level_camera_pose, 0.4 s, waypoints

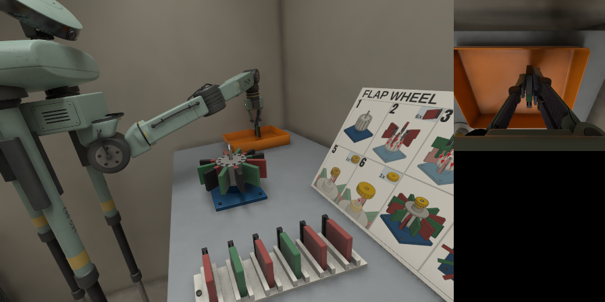R 113 276 1087, 0 100 0, 98 0 21, 11. Base. Camera 349, -5 34 94, 99 14 0
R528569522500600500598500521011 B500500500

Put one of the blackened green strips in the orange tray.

R528574522500600500598500521023
